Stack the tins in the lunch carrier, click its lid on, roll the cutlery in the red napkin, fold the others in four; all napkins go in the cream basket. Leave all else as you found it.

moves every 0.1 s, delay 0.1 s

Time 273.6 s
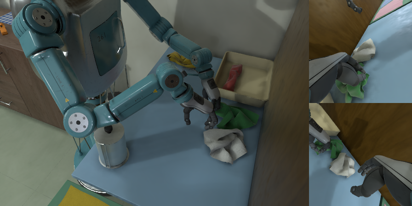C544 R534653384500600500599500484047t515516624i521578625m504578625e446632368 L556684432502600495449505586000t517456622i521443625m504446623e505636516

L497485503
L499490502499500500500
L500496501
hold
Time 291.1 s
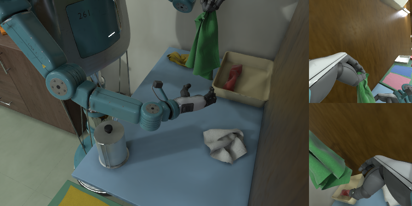C544 R537636408534517592594497465062t515508624i521585625m504585625e431616393 L535570419480579441439537570000t516455622i521443625m504446623e530598511

hold
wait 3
R501500501
R503501504
R506503508
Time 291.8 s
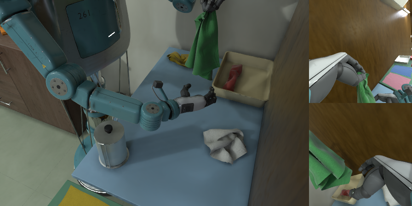C544 R537636408534517592594497465062t515508624i521585625m504585625e431616393 L535570419480579441439537570000t516455622i521443625m504446623e530598511

R509504511e508495501
R511505514e510493500
R512505515e512492503
R511505517e512492506
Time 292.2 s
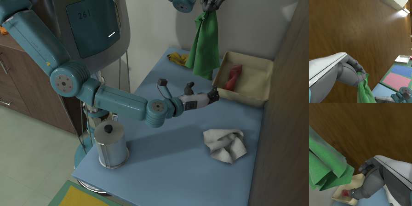C544 R541638414534517592594497466062t515508624i521585625m504585625e435613395 L535570419480579441439537570000t516455622i521443625m504446623e531598511

R511504518e511493506
R509503519e510495507
R509502519e508496507
R507501517e507496506
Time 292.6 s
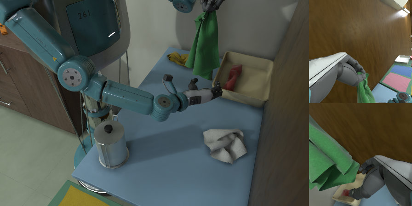C544 R546639422534517592594497465062t515508624i521585625m504585625e440610397 L535570419480579441439537570000t516455622i521443625m504446623e530598511

R506501515e505497504
R504500511e504497503
R502500507
R501500503
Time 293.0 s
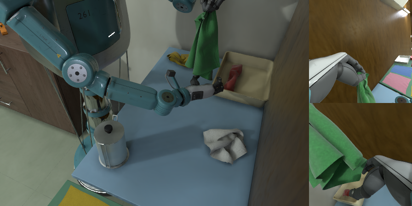C544 R547639427534517592594497465062t515508624i521585625m504585625e442609399 L535570419480579441439537570000t516455622i521443625m504446623e531598511

hold
hold
hold
R499499499t500501500i500499500m500499500
R498499498t500504500i500497500m500497500
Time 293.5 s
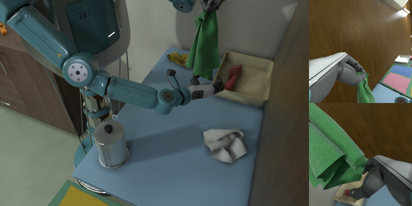C544 R547639427534517592594497465062t515508624i521585625m504585625e442609399 L535570419480579441439537570000t516455622i521443625m504446623e530598511

R497500496t501504500m500499500
R496500495t501511500i500493500m501497500e495501490
R496499496t500504500i500496500m500496500
R496499496t500506500i500496500m500497500
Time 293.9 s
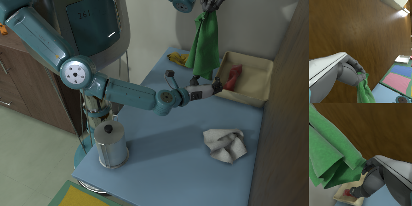C544 R546639425535517592594497465049t515516624i521579625m504582625e440610396 L535570419480579441439537570000t516455622i521443625m504446623e530598511

R496499497t500499500
R497499497500500501500t500502500i500498500m500499500
Rt500510499i500493499m500496499e499498494
R500500499t500499500i499500500m500497500
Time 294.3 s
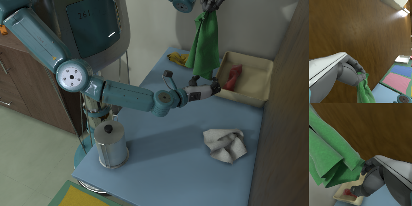C544 R545639424534517592594498465047t515517624i521577625m504580625e438611394 L535570419480579441439537570000t516455622i521443625m504446623e531598511

Ri500501500
hold
Rt500502500i500497500m500498500
Rt500505500i500495500m500495500
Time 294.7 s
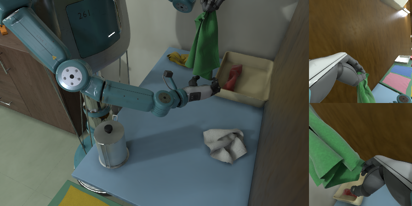C544 R545639424534517592594498465046t515517624i521577625m504578625e438610393 L535570419480579441439537570000t516455622i521443625m504446623e530598511

Rm500495500
Rt500504500i500496500m500495500
Rt500504500i500496500m500495500
Ri500496500m500495500
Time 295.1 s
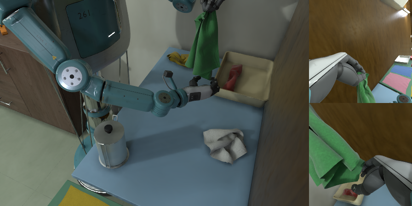C544 R545639424534517592594498465033t515523624i521570625m504571625e438610393 L535570419480579441439537570000t516455622i521443625m504446623e530598511

Rt500504500i500496500m500495500
Rt500504500i500496500m500495500
Rt500504500i500496500m500495500
Rt500504500i500496500m500495500
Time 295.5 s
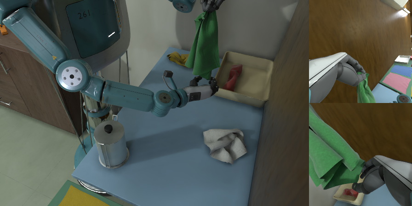C544 R545639424534517592594498465025t515526624i521566625m504566625e438610393 L535570419480579441439537570000t516455622i521443625m504446623e530598511

Rt500504500i500496500m500495500
Rt500504500i500496500m500495500
Rt500504500i500495500m500495500
Rt499504500i500495500m500495500
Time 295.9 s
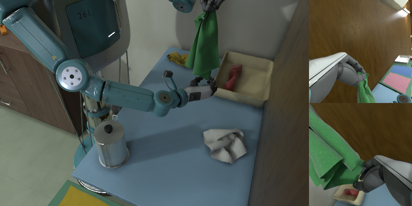C544 R545639424534517592594498465015t516531624i521561625m504560625e438610393 L535570419480579441439537570000t516455622i521443625m504446623e530598511

Rt499504500i500495500m500495500
Rt500505500i500495500m500495500
Rt500505500i500495500m500495500
Rt500505500i500495500m500494500
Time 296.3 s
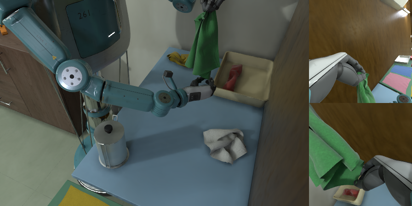C544 R545639424534517592594498465004t515536624i521556626m504554626e438610393 L535570419480579441439537570000t516455622i521443625m504446623e530598511

Rt500505500i500495500m500494500
Rt500505500i500494499
Rt500506500i500494499
Rt500507499i500494498
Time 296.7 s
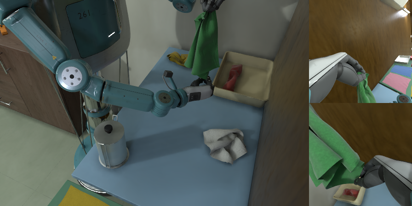C544 R545639424534517592594498465000t515539625i521552626m504548626e438610393 L535570419480579441439537570000t516455622i521443625m504446623e530598511

Rt500508499
Rt501513496i499491497m501496498
Rt503523491i498486494m501493496
Rt504533486i497480490m501490494
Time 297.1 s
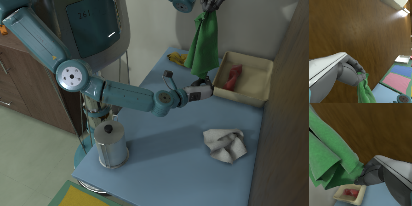C544 R545639424534517592594498465000t514541626i523549625m505547626e438610393 L535570419480579441439537570000t516455622i521443625m504446623e530598511

hold
Ri495482491
hold
hold
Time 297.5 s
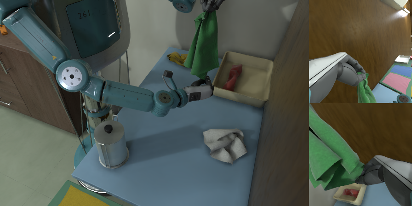C544 R545639424534517592594498465000t513544625i522549625m504547625e438610393 L535570419480579441439537570000t516455622i521443625m504446623e530598511

hold
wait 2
R499496499499500500500 L502501504
R497492497498500500500 L503503508500500501500
R495485494496501500500 L506506515499499503500
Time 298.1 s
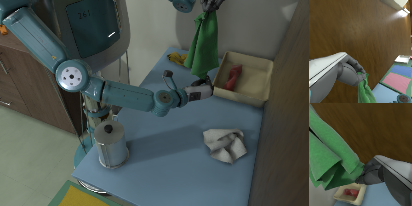C544 R544638424534518592594498465000t513544625i522550625m504547625e437610391 L535570420480579441439537570000t516455622i521443625m504446623e530598513

R493478491495502501500 L509509521499497504500
R490472490494502501500 L511512526499496504500
R489469490493502501500 L512514529499496505500
R488467489493502501500 L513515531499497505500
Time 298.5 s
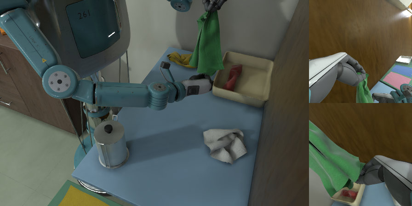C544 R541628420537526589593496463000t513544625i522550625m504547625e430605376 L539574429478576439434534567000t516455622i521443625m504446623e526602525

R489467490493502501500 L513515531499497505500
R490467492493501501500 L512517529499497506500
R491467495492501502500 L511521526499497506500
R492467499490502502500e516410480 L509525523498497507500
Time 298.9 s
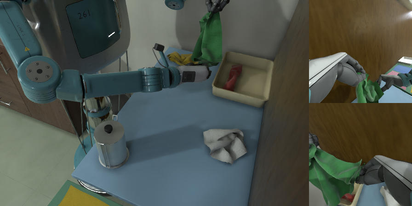C544 R537614416539536585592493461000t514544625i522550626m504547625e431579359 L544581442475573437428530563000t516455622i521443625m504446623e519606538

R494466500489502502500e516412495 L508529520498497508500e474517515
R495467502488502503500e513418506 L507532517498498508500
R496466503488502502500e511422516 L506533516498498508500
R497467504488502502500e508429523 L505533515498498508500
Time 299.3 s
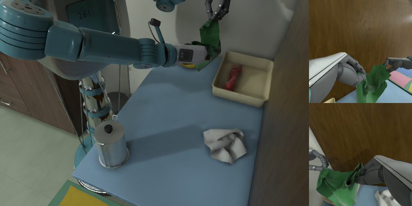C544 R534602416540548578591489459000t514544625i522550626m504547625e436552358 L547592450470568433423524560000t516455622i521443625m504446623e510611542

R497465506487502502500e504433529 L504533514498498508500
R497466508487502502500 L503535511497498508500
R497465510487502502500 L502534508496497508500
R498468511488502502500 L500531505496498508500
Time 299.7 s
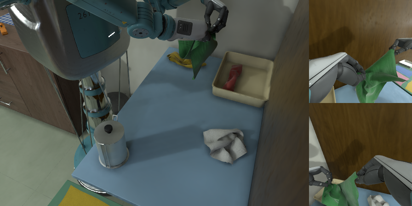C544 R533587418541564564590484459000t513545625i522550626m504547625e437517375 L549608456463560429419516556000t516455622i521443625m504446623e497618546

R498472510489501501500 L499527503496498507500
R499480507492501501500 L499519502497499505500
R499488504495501501500 L499512501498499503500
R500495502 L500506500
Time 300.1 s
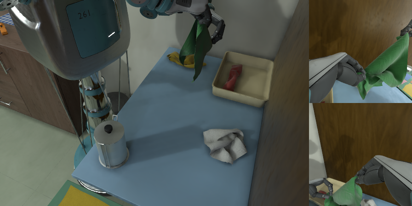C544 R532577421542573554589479459000t513545625i522550626m504547625e436503390 L548617457460553425416512553000t516455622i521443625m504446623e491621545

L500502499500500501500
hold
hold
hold
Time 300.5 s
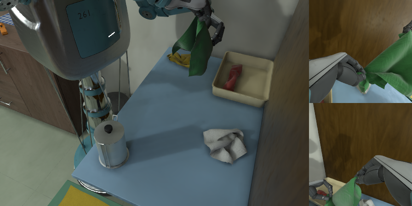C544 R532576422542574553589479459000t513545625i522550626m504547625e436503391 L548618457459552425416511553000t516455622i521443625m504446623e491621545

hold
hold
hold
Lt501487494i499513495m500502499
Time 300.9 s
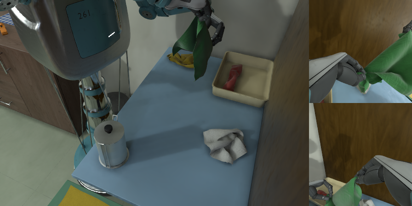C544 R532576422542574553589479459000t513545625i522550626m504547625e436503391 L548618457459552425416511553000t516455622i521443625m504446623e491621545

Lt500501499i499502498m500495500
Lt499515502i500492500m500488501
Lt499519503i500489501m500487502
Lt499518503i500488502
